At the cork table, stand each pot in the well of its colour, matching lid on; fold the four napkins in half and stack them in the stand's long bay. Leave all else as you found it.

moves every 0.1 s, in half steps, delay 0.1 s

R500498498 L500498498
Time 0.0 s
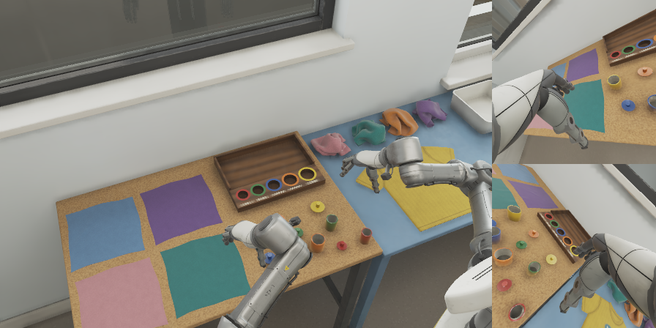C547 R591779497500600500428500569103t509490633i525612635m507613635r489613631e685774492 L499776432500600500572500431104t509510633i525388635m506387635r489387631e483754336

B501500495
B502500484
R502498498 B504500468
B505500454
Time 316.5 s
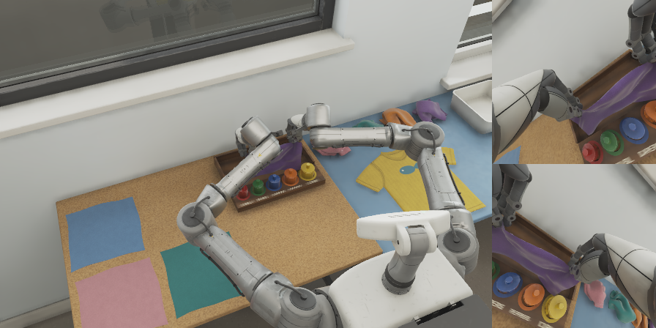C547 R543788553500600500463500593000t520559629i525569635m506559634r489561631e640749511 L501788541500600499532499405000t517459636i525448635m503451634r489450631e464762443

Rt500511494 Lt506459480
Rt500511494 Lt506459480
Rt500511494 Lt506459480
Rt500511494 Lt506459480
Rt500511494 Lt506459480
Rt500511494 Lt506459480
Rt500511494 Lt506459480
Rt500511494 Lt506459480
Rt500511494 Lt506459480
Rt500511494 Lt506459480
Rt500511494 Lt506459480
Rt500511494 Lt506459480
Rt500511494 Lt506459480
Rt500511494 Lt506459480
Rt500511494 Lt506459480
Rt500511494 Lt506459480
Rt500511494 Lt506459480
Rt500511494 Lt506459480
Rt500511494 Lt506459480
Rt500511494 Lt506459480
Rt500511494 Lt506459480
Rt500511494 Lt506459480
Rt500511494 Lt506459480
Rt500511494 Lt506459480
Rt500511494 Lt506459480
Rt500511494 Lt506459480
Rt500511494 Lt506459480
Rt500511494 Lt506459480
Rt500511494 Lt506459480
Rt500511494 Lt506459480
Rt500511494 Lt506459480
Rt500511494 Lt506459480
Rt500511494 Lt506459480
Rt500511494 Lt506459480
Rt500511494 Lt506459480
Rt500511494 Lt506459480
Rt500511494 Lt506459480
Rt500511494 Lt506459480
Rt500511494 Lt506459480
Rt500511494 Lt506459480
Rt500511494 Lt506459480
Rt500511494 Lt506459480
Rt500511494 Lt506459480
Rt500511494 Lt506459480
Rt500511494 Lt506459480
Rt500511494 Lt506459480
Rt500511494 Lt506459480
Rt500511494 Lt506459480
Rt500511494 Lt506459480
Rt500511494 Lt506459480
Rt500511494 Lt506459480
Rt500511494 Lt506459480
Rt500511494 Lt506459480
Rt500511494 Lt506459480
Rt500511494 Lt506459480
Rt500511494 Lt506459480
Rt500511494 Lt506459480
Rt500511494 Lt506459480
Rt500511494 Lt506459480
Rt500511494 Lt506459480
Rt500511494 Lt506459480
Rt500511494 Lt506459480
Rt500511494 Lt506459480
Rt500511494 Lt506459480
Rt500511494 Lt506459480
Rt500511494 Lt506459480
Rt500511494 Lt506459480
Rt500511494 Lt506459480
Rt500511494 Lt506459480
Rt500511494 Lt506459480
Rt500511494 Lt506459480
Rt500511494 Lt506459480
Rt500511494 Lt506459480
Rt500511494 Lt506459480
Rt500511494 Lt506459480
Rt500511494 Lt506459480
Rt500511494 Lt506459480
Rt500511494 Lt506459480
Rt500511494 Lt506459480
Rt500511494 Lt506459480
Rt500511494 Lt506459480
Rt500511494 Lt506459480
Rt500511494 Lt506459480
Rt500511494 Lt506459480
Rt500511494 Lt506459480
Rt500511494 Lt506459480
Rt500511494 Lt506459480
Rt500511494 Lt506459480
Rt500511494 Lt506459480
Rt500511494 Lt506459480
Rt500511494 Lt506459480
Rt500511494 Lt506459480
Rt500511494 Lt506459480
Rt500511494 Lt506459480
Rt500511494 Lt506459480
Rt500511494 Lt506459480
Rt500511494 Lt506459480
Rt500511494 Lt506459480
Rt500511494 Lt506459480
Rt500511494 Lt506459480
Rt500511494 Lt506459480
Rt500511494 Lt506459480
Rt500511494 Lt506459480
Rt500511494 Lt506459480
Rt500511494 Lt506459480
Rt500511494 Lt506459480
Rt500511494 Lt506459480
Rt500511494 Lt506459480
Rt500511494 Lt506459480
Rt500511494 Lt506459480
Rt500511494 Lt506459480
Rt500511494 Lt506459480
Rt500511494 Lt506459480
Rt500511494 Lt506459480
Rt500511494 Lt506459480
Rt500511494 Lt506459480
Rt500511494 Lt506459480
Rt500511494 Lt506459480
Rt500511494 Lt506459480
Rt500511494 Lt506459480
Rt500511494 Lt506459480
Rt500511494 Lt506459480
Rt500511494 Lt506459480
Rt500511494 Lt506459480
Rt500511494 Lt506459480
Rt500511494 Lt506459480
Rt500511494 Lt506459480
Rt500511494 Lt506459480
Rt500511494 Lt506459480
Rt500511494 Lt506459480
Rt500511494 Lt506459480
Rt500511494 Lt506459480
Rt500511494 Lt506459480
Rt500511494 Lt506459480
Rt500511494 Lt506459480
Rt500511494 Lt506459480
Rt500511494 Lt506459480
Rt500511494 Lt506459480
Rt500511494 Lt506459480
Rt500511494 Lt506459480
R500500498t500511494 L500500498t506459480
R500504498t500511494 L500502498t506459480
R500508500t500511494 L500508500t506459480
R498512502t500511494 L500514500502500500500t506459480
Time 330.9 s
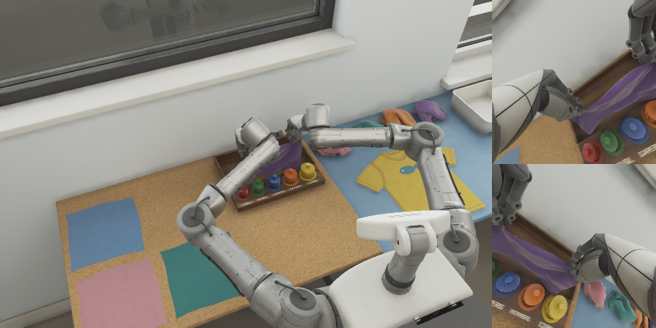C547 R543789553500600500463500593000t520559629i525569635m506559634r489561631e640750511 L500788541500600499532499405000t517459636i525448635m503451634r489450631e463762443

R496516506t500511494 L498516504t506459480
R494516510502500502500t500511494 L496516508t506459480
R494514516t500511494 L494516516t506459480
R493514522t500511494 L492514520t506459480
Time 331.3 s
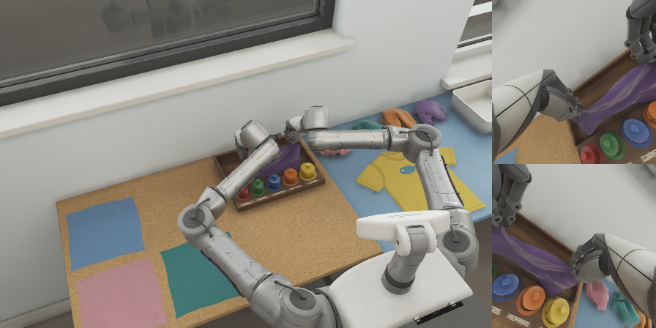C547 R542792556500600500463500593000t520559629i525569635m506559634r489561631e639752511 L500792543500600500532500405000t517459636i525448635m503451634r489450631e464764443

R491514524t500511494 L491514522t506459480
R491514522t500511494 L491514522t506459480
R490514520t500511494 L491514522t506459480
R490514520t500511494 L493512522502500502500t506459480
